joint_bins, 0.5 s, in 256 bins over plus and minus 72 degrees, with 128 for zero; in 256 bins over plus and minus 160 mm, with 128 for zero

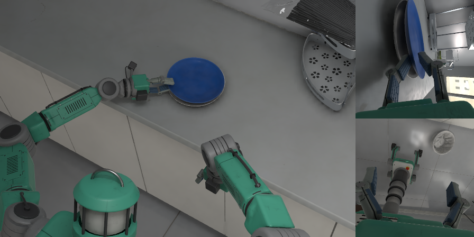R joints 153 10 48 108 -30 -63 57, 393 -73 236, 0 0 -100, 0 -100 0, 116. L joints 55 53 119 78 -55 -22 31, 713 340 46, 74 -61 -28, 21 -18 96, 17. Torso joints 238. Camera -172 -448 1671, 41 36 -84, 57 -82 -7

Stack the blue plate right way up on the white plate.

128 128 128 128 128 128 128 255 124 131 131 131 131 128 125 35 128
